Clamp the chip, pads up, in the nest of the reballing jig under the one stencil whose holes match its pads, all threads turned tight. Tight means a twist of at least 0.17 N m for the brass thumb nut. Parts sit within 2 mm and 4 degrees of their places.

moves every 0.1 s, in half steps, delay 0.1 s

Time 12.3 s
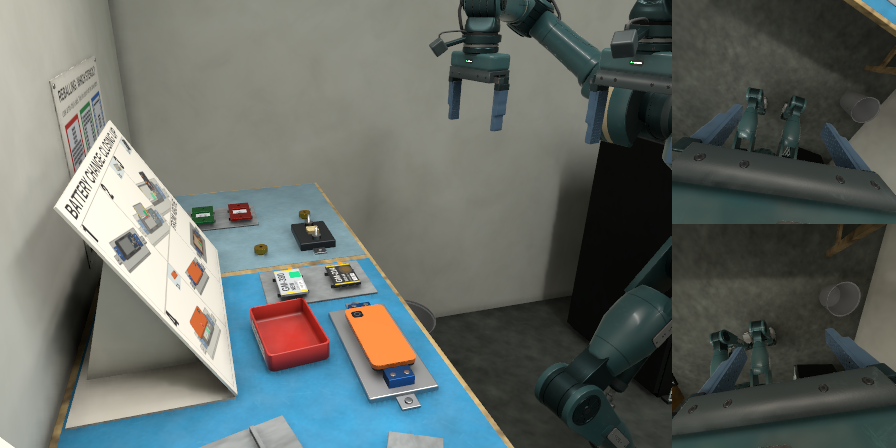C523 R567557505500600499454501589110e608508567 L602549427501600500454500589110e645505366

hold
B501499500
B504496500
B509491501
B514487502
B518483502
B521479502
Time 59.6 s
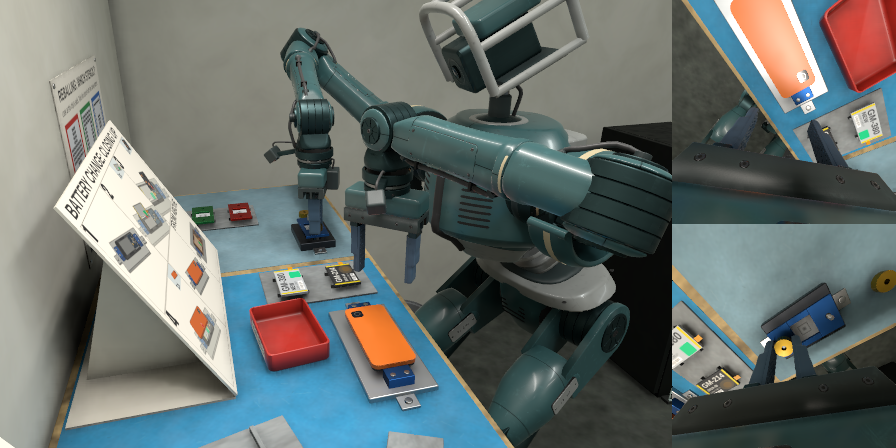C523 R491604487500600500521500598023e484527558 L519594425500600500411500546070e569547369

R500502500498614501500
R500502500500606500500
R500500500501568502500e515482494
hold
R500500500500504500500
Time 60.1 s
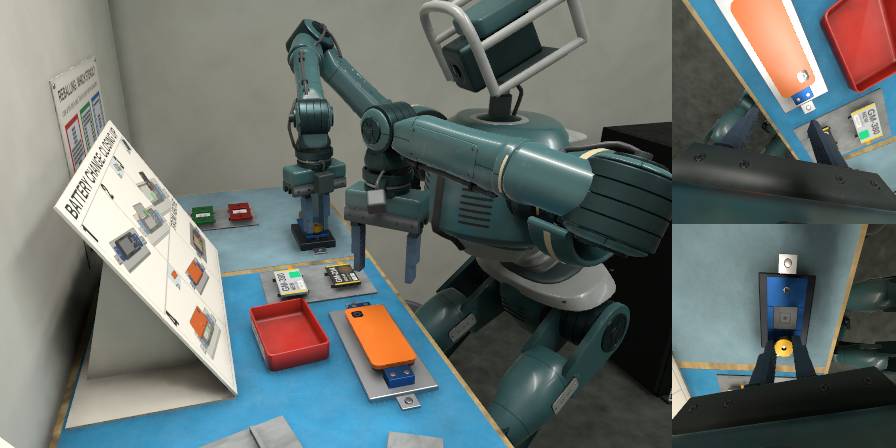C523 R491604487500600500587500550023e487523557 L519594425500600500411500546070e569546369

hold
R500500500500492500510
R502500499500450500509
R502500499499408498500
R500500500499390498500
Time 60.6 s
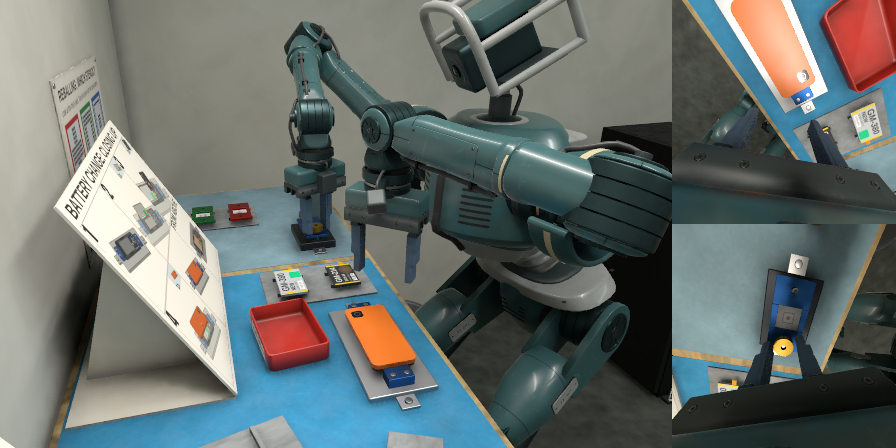C523 R491604487500600500571500570032e486524557 L519594425500600500411500546070e569546369

R498500501500386500500e475534509
R500500500500386500500
R500500500502386499500
R500500500502386499500e480528503
R500500500499386498500
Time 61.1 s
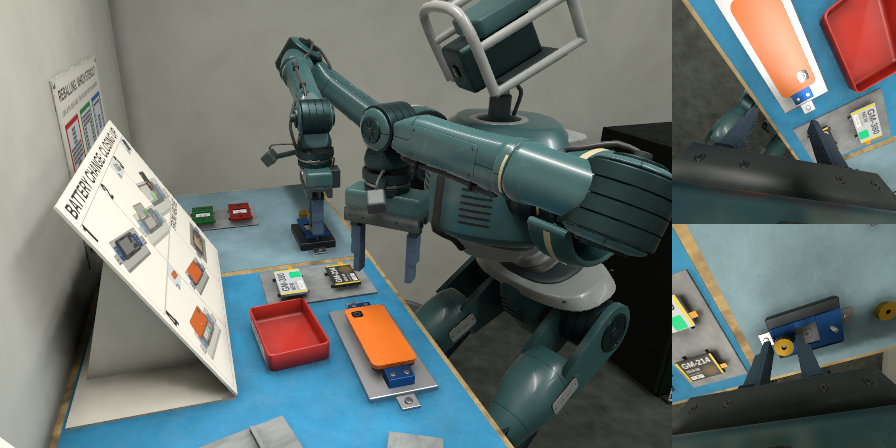C523 R491603487500600500472500596032e480531559 L519594425500600500411500546070e569546369

R498500501499386498500
R500500500502386499500e485522500
R500500500502386499500
R500500500500386500500
R500500500500386500500
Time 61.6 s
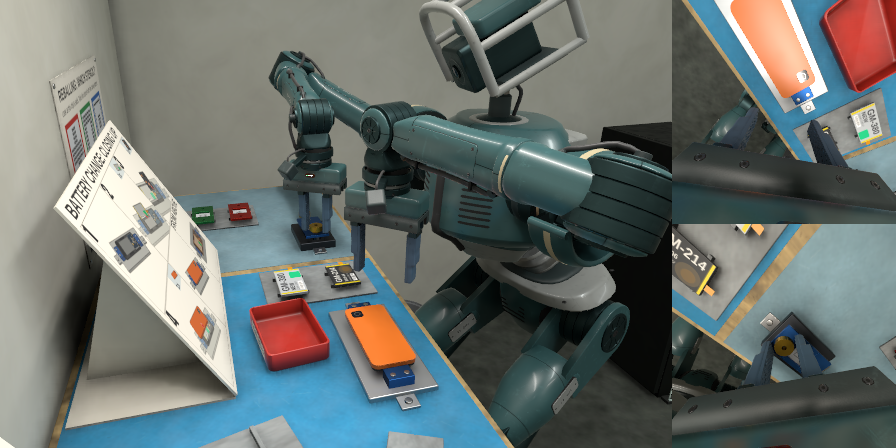C523 R491603487500600500402500520032e476539559 L519594425500600500411500546070e569546369

R500500500502386499500e498504499
R500500500499386498500
R500500500499386498500e502498499
R500500500500386500500
R502500499500386500500e501496498
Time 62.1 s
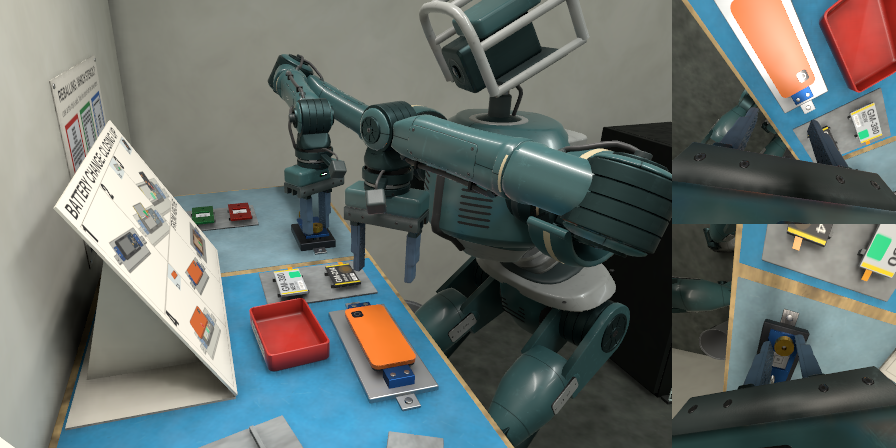C523 R491603487500600500436500423032e475540560 L519594426500600500411500546070e569546369

R500500500502388499500
R500500500500386500500
R500500500500384500500e502498501
R500500500500386500500
R500498500500386500500e504494499
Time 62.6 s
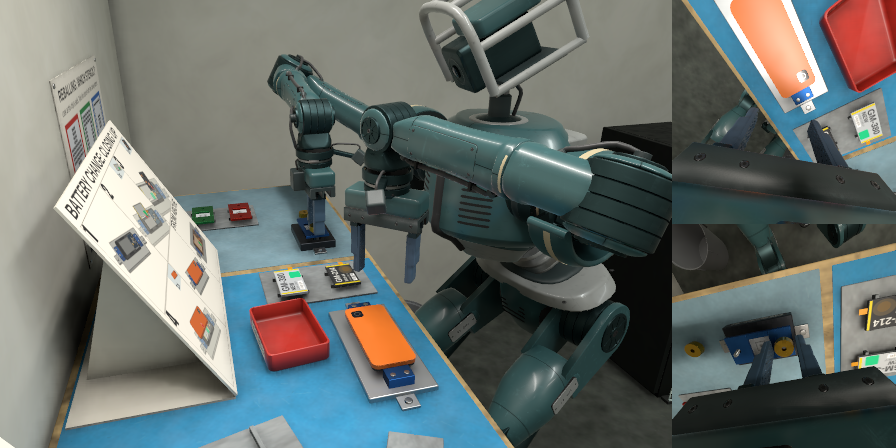C523 R491603487500600500538500407032e475540560 L519594426500600500411500546070e569546369

R498500501501386498500
R500500500502386499500
R500500500500394500500
R500500500499434498500
R500500500500476500500
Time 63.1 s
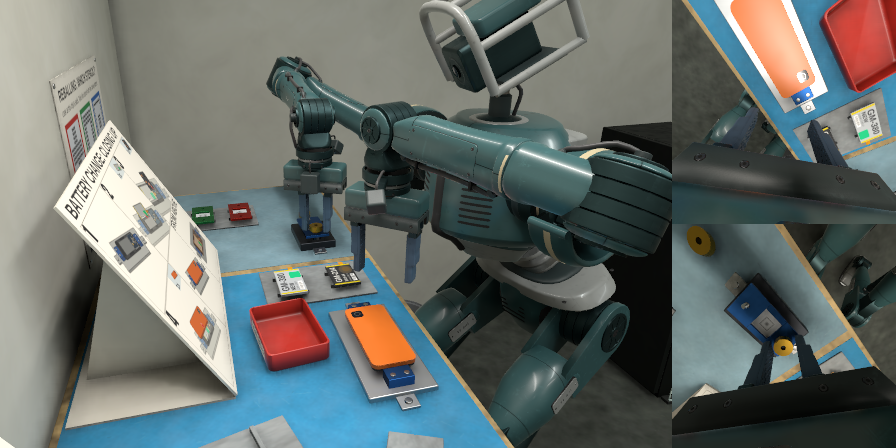C523 R491603487500600500599500483031e474541559 L519594425500600500411500546070e569546369

hold
hold
R500500500500548500488
R500500500500596500500e507488502
R500500500498614501500
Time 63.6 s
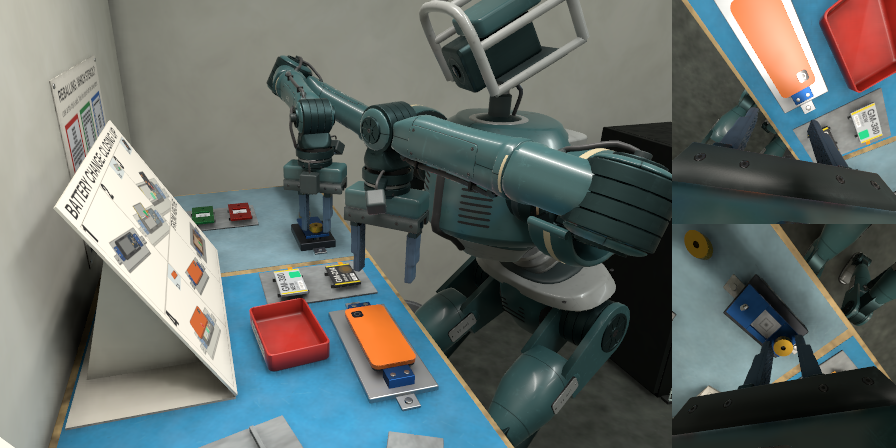C523 R491603487500600500593500463032e475541559 L519594425500600500411500546070e569546369

R500500500498614501500
R500500500500614500500e510480497
R500500500500616500500
R500500500501614502494
R500500500501614502500
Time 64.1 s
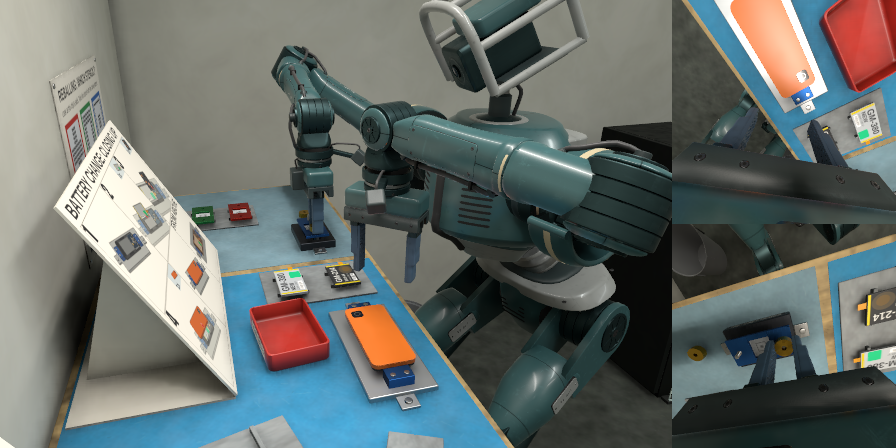C523 R491603487500600500511500401023e478536560 L519594426500600500411500546070e569546369

R500500500500614500500e513478496
R500500500500616500500
R500500500500614500500
R500502500501614502500e519474495
R501502502501616502500e508492498
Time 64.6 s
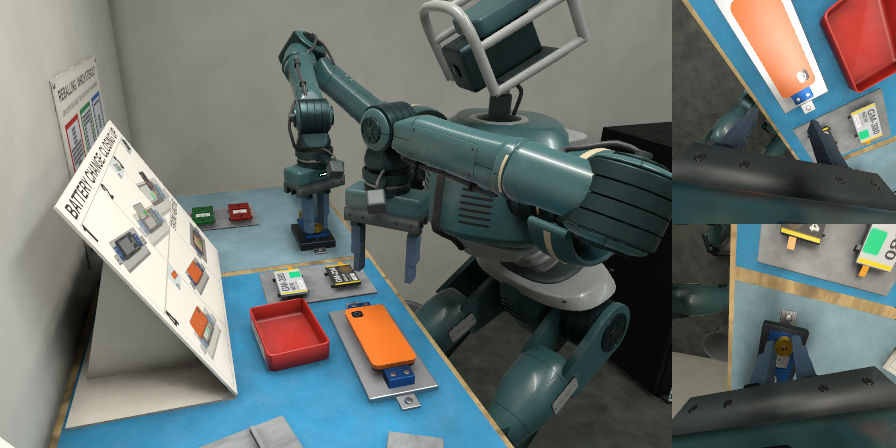C523 R491603487500600500418500443022e482528558 L519594425500600500411500546070e569546369

R501502502501614502500e502498499
R501502502501614502500e498500501
R501502502501614502500e498502501
R501502502499614502500e502498499
R502502501499614502500e498502501
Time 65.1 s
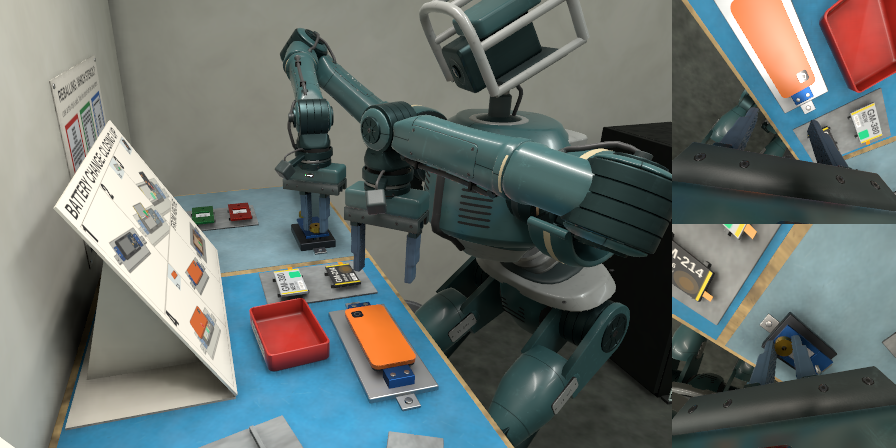C523 R491603487500600500411500546022e483527558 L519594425500600500411500546070e569546369

R502502501500614500500e500498500
R502502501500612500500e500500500
R502502501500614500500e500502500
R502502501500616500500e500500500
R502502499500616500500e498504501
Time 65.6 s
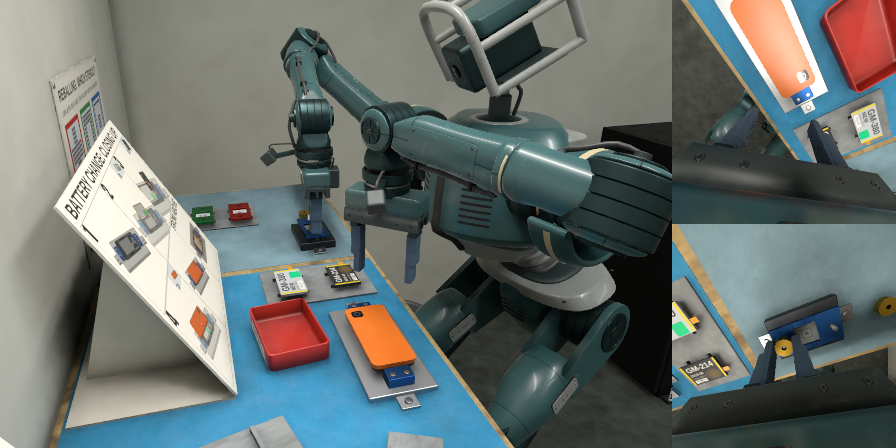C523 R490603487500600500499500600022e484527558 L519594425500600500411500546070e569546369

R502502499500614500500e502498499
R502502499501612502500
R502502499501606502500e519474493
R502502499498566501500
R502502499498524501500
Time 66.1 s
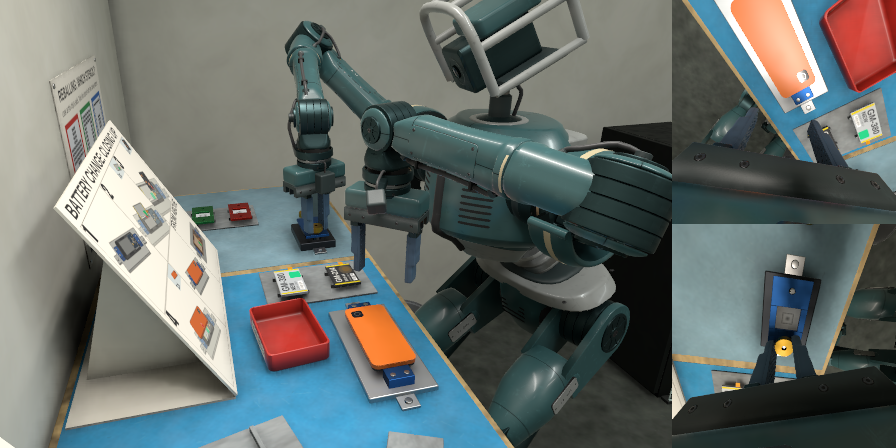C523 R491604487500600500584500554022e486524557 L519594425500600500411500546070e569546369

hold
hold
R500500500500500500500
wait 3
R502500499500450500510
R502500499500402500509
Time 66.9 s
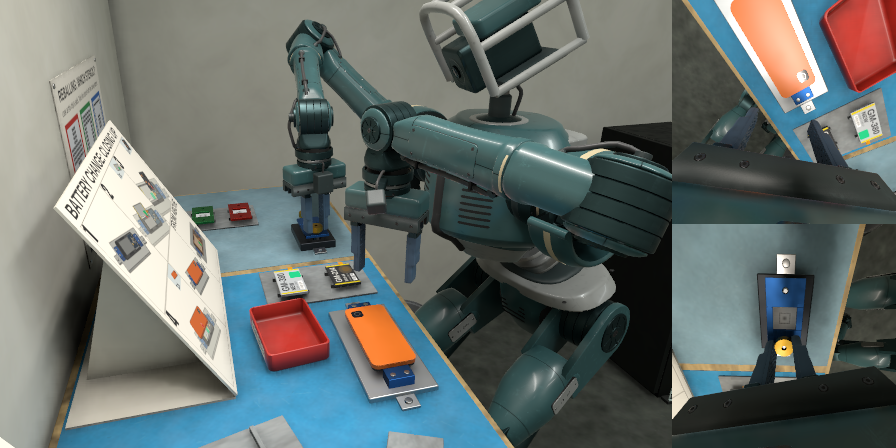C523 R491604487500600500585500553022e487523557 L519594425500600500411500546070e569546369

R500500500500386500500e475534507
R500502500502384499500
R500502500502386499500
R500500500499386498500e481530505
R500500500499386498500
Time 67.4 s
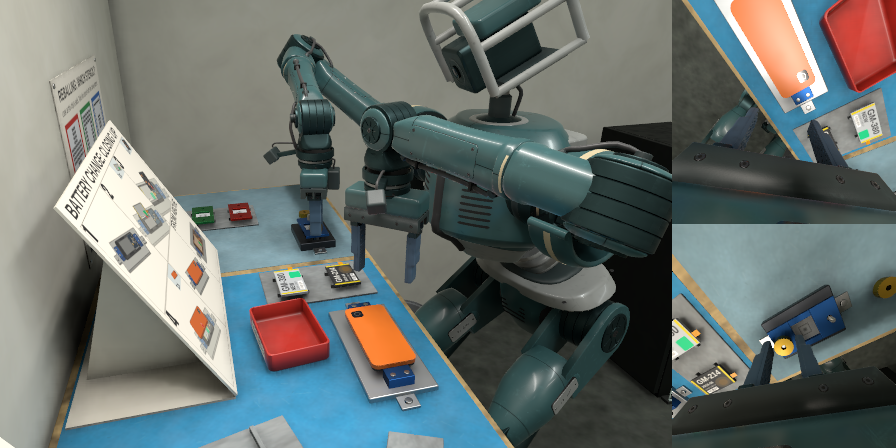C523 R491604487500600500494500600031e481530559 L519594425500600500411500546070e569547369

R500500500502386499500e482526501
R500500500502386499500
R500500500499386498500
R500500500499386498500e486526502
R500500500500386500500
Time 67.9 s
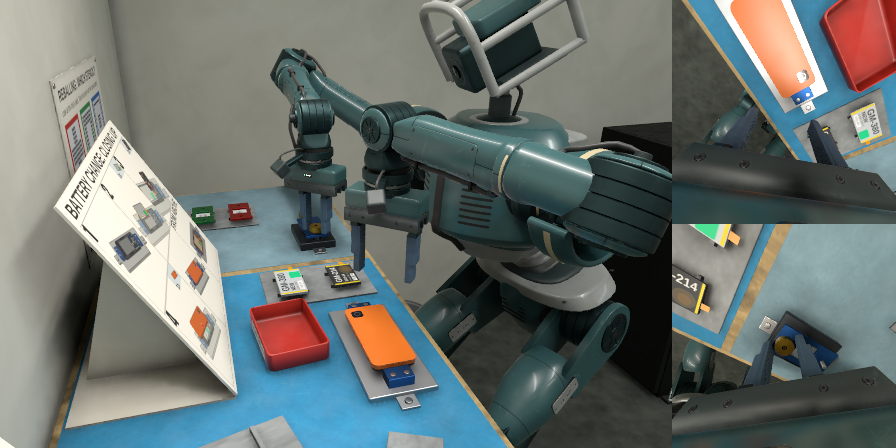C523 R491604487500600500409500541031e477537560 L519594426500600500411500546070e569546369

R499500498500386500500e495508497
R500500500502384499500
R500500500502386499500
R500500500500388500500e502496501
R500500500500384500500
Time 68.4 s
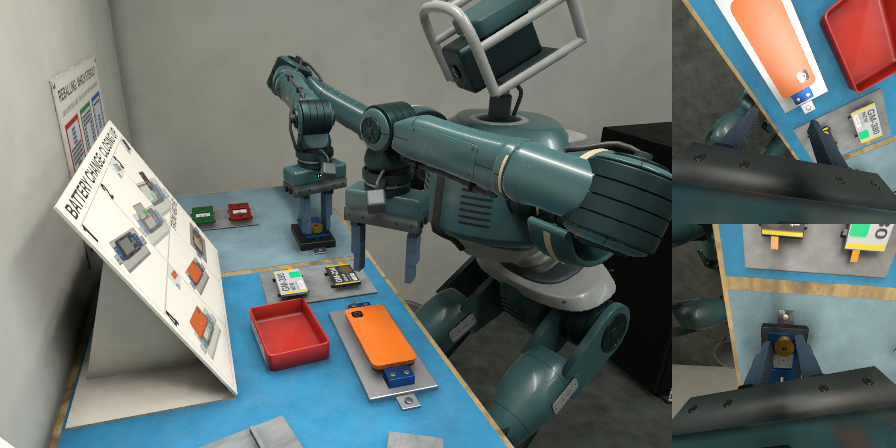C523 R491604487500600500421500439031e475541559 L519594425500600500411500546070e569546369

R500500500500386500500e504494501
R500500500499386498500
R500500500500386500500
R500500500502386499500e500498500
R500500500502388499500
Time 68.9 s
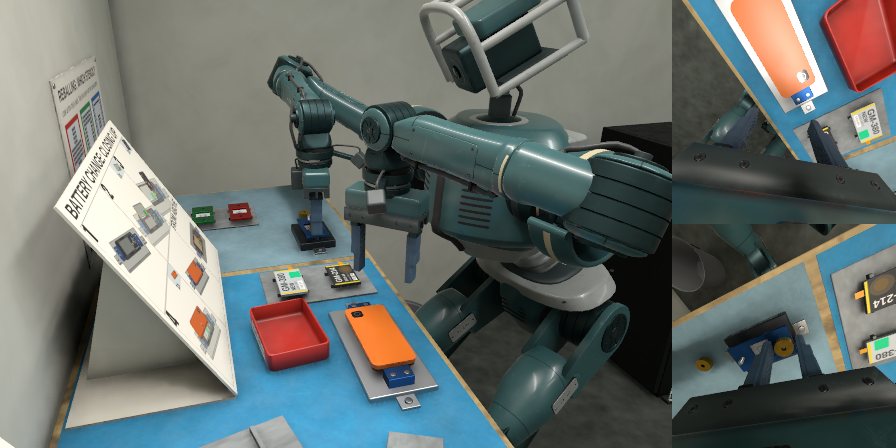C523 R491604487500600500517500401031e475541560 L519594425500600500411500546070e569547369

R500500500500384500500e502494501
R500500500499386498500
R500500500499386498500
R500500500500394500500
R500500500500434500500
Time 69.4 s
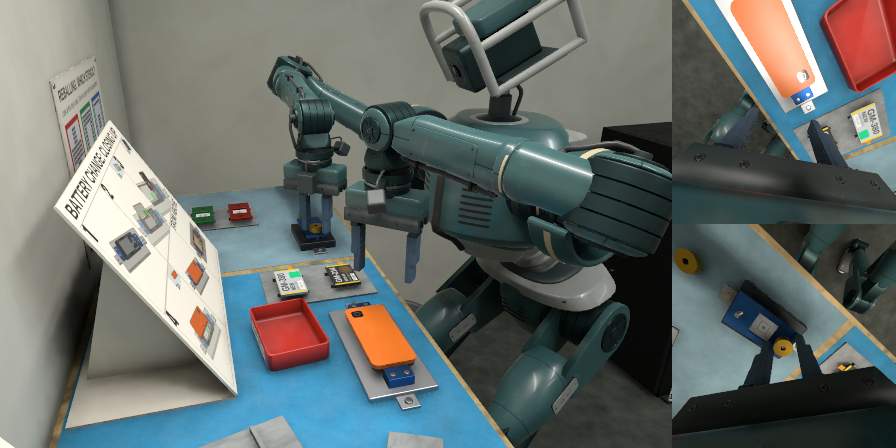C523 R491604487500600500595500468031e475541560 L519594425500600500411500546070e569546369

hold
hold
hold
R500500500500544500484
R500500500500588500500e506488500
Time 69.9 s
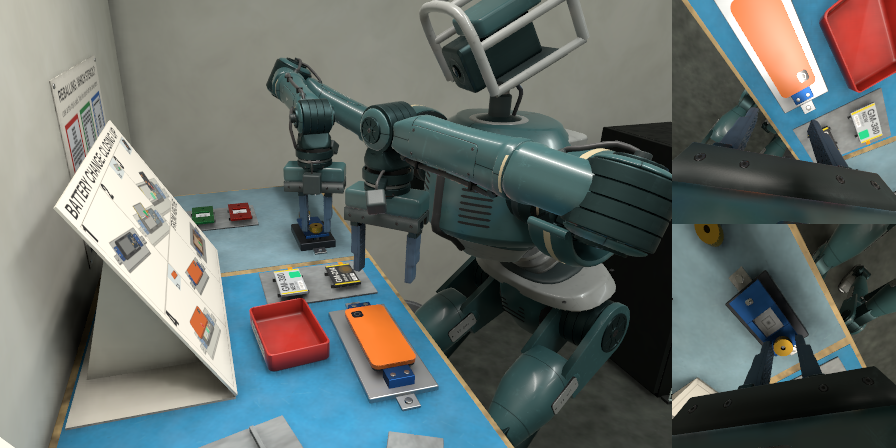C523 R491604487500600500599500483031e474542560 L519594425500600500411500546070e569546369

R500500500501606502500
R502500499500606500500
R502500499500606500500e510482499
R502500499501606502500
R500500500501606502490
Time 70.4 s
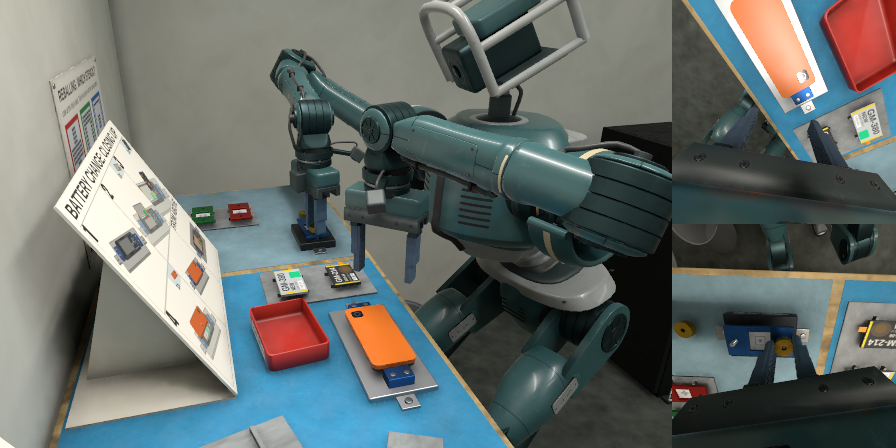C523 R491604487500600500540500408023e477537560 L519594426500600500411500546070e569546369

R500500500500606500500e512480499
R500500500500606500500
R502500499501604502500
R500500500501606502500e513478496
R500500500498606501500
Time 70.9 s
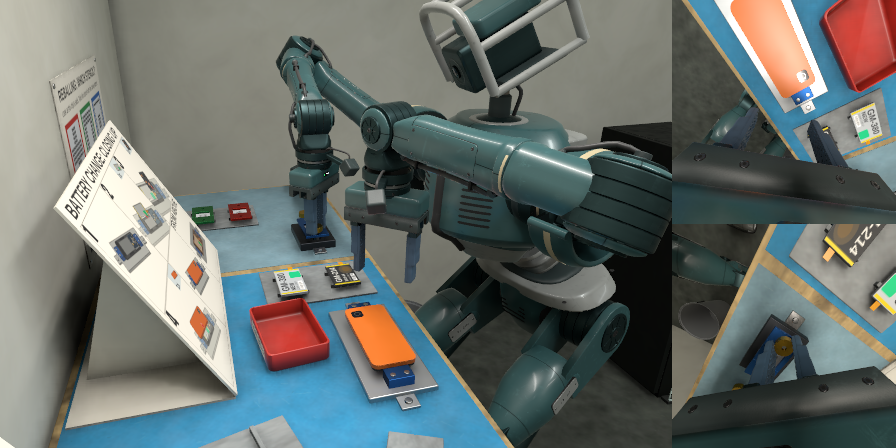C523 R491604487500600501445500417023e481531559 L519594425500600500411500546070e569546369

R500500500498604501500
R500500500501604502500e508490498
R500500500501606502500
R500500500501606502500e498500501
R500502500501606502500e494504502
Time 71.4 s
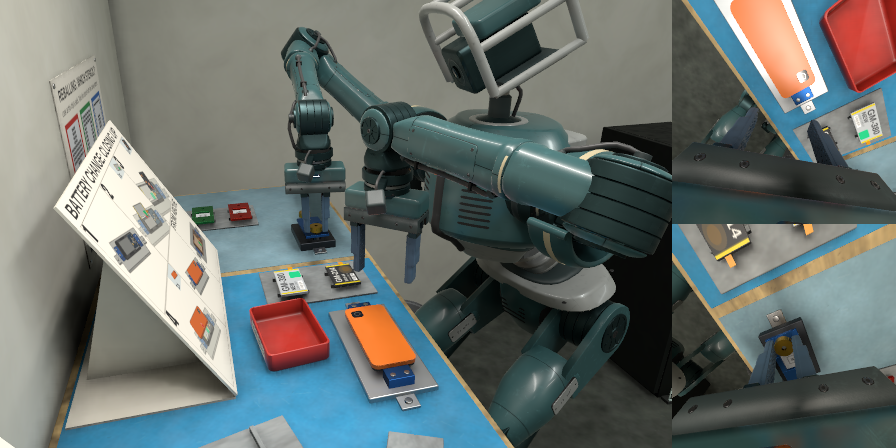C523 R491604487500600500400500501023e484527558 L519594425500600500411500546070e569547369

R502502499498600501500e497504503
R502502499498576501500
R502500499500548500500
R502500501500538500500e502498501
R502500501500534500500e496506501
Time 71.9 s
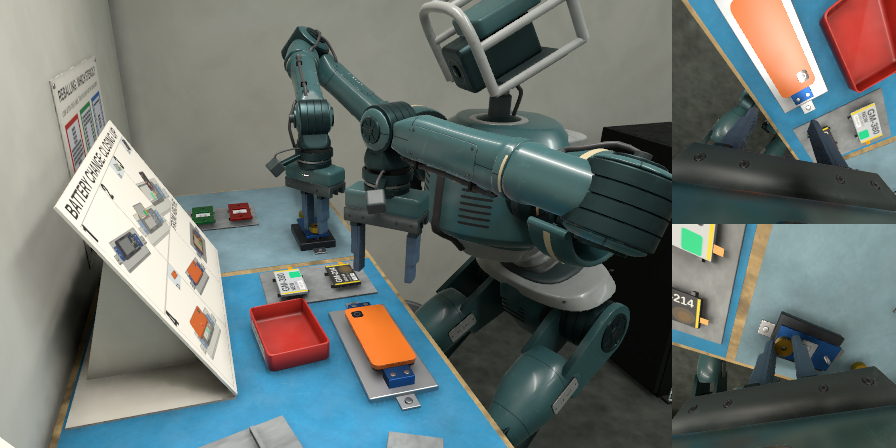C523 R491604487500600500425500567023e484526558 L519594426500600500411500546070e569546369

R502500499500534500500e492510500
R502500499500534500500
R502500499500534500500
R502500499500534500500
R502500499500534500500e503496497
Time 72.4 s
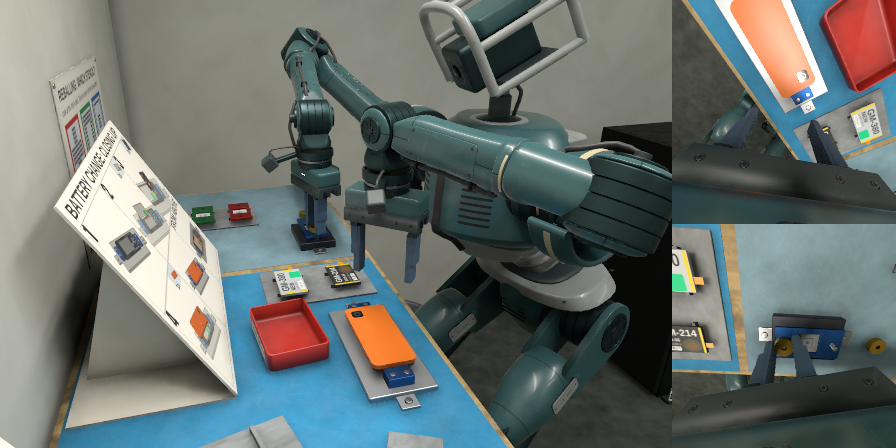C523 R491604487500600500451500587023e484527558 L519594426500600500411500546070e569546369

R502500499500534500500e496506501
R502500499500534500500e490512503
R502500499500532500500
R502500499500532500500
R502500499500534500500
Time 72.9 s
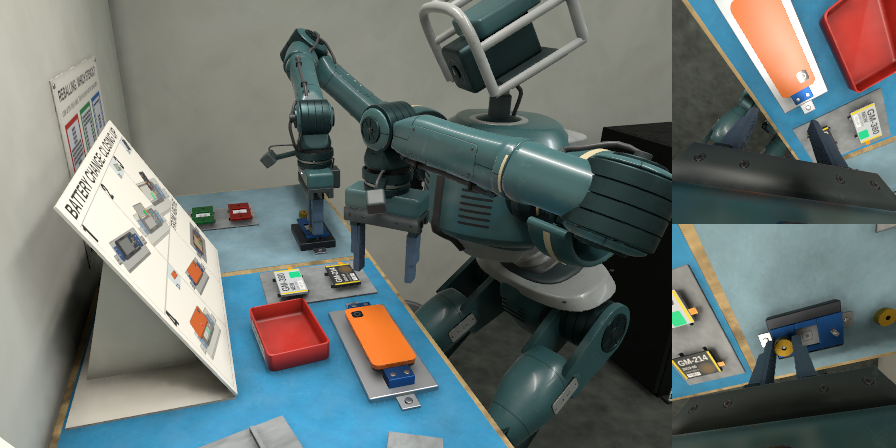C523 R491604487500600500481500598023e483527558 L519594425500600500411500546070e569546369

R502500499499534498500e496504501
R502500499499534498500e488516503
R502500499500534500500
R502500499500534500500
R502500499500534500500
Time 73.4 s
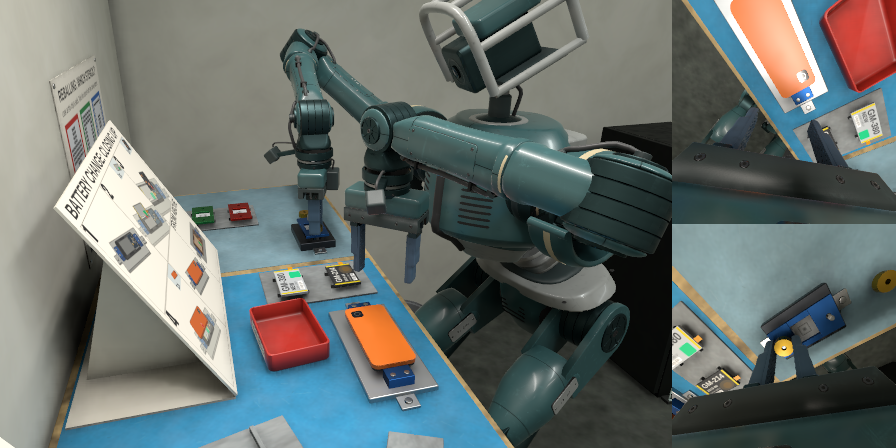C523 R491604487500600500514500599023e483527558 L519594426500600500411500546070e569547369

R502500499500534500500e502496499
R502500499500534500500e495508504
R502500499500534500500e491512505
R502500499500532500500
R502500499500532500500
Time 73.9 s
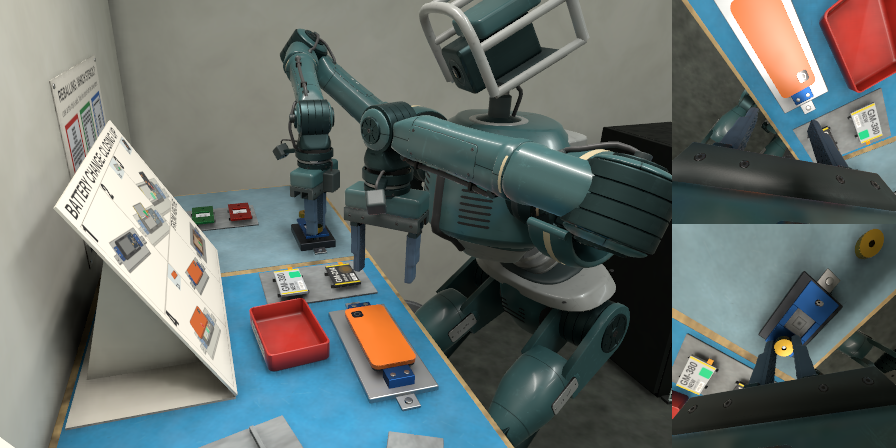C523 R491604487500600500545500589023e483527558 L519594425500600500411500546070e569547369

R502500499500534500500
R502500499498534501500
R502500499498534501500
R502500499500534500500e502496499
R502500499500534500500
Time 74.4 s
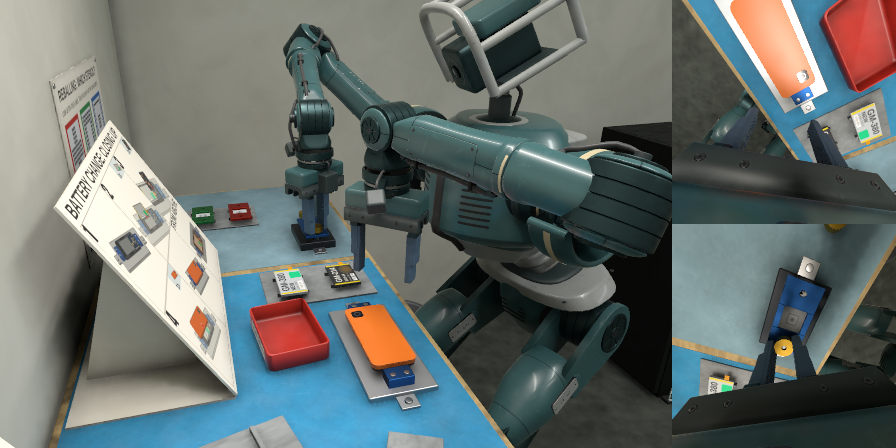C523 R491604487500600500571500571023e485525558 L519594426500600500411500546070e569547369

R500500500500532500500
R500500500500520500500
hold
R500500500500500500500
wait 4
R500500500500502500500
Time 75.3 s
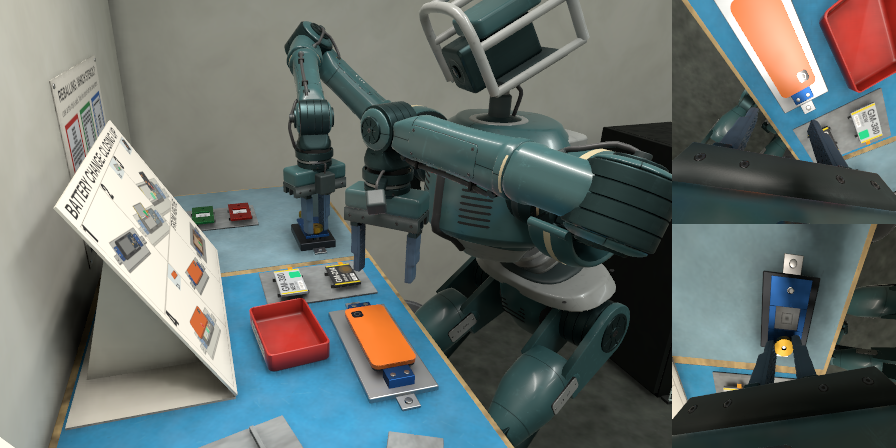C523 R491604487500600500582500557023e486524557 L519594425500600500411500546070e569547369

R500500500500520500500
R500500500500534500500
R500500500500526500500
hold
R500500500500504500500
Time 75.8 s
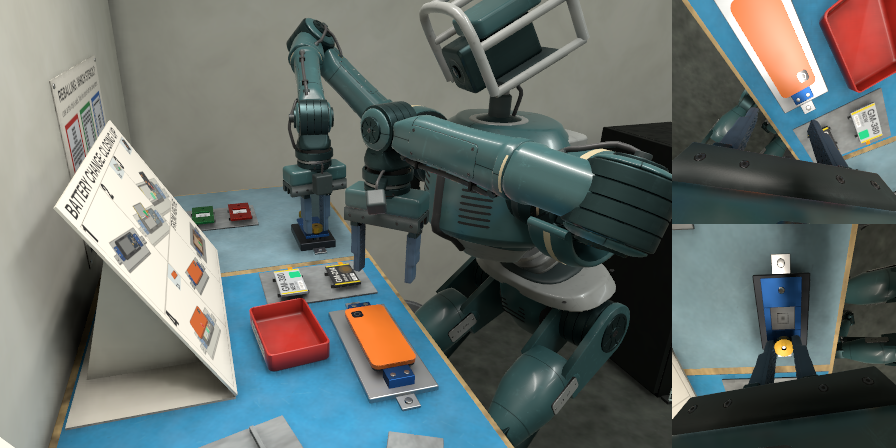C523 R491604487500600500590500543023e487522557 L519594425500600500411500546070e569547369

hold
R500500500500502500511
hold
hold
hold
R500496500500500500518
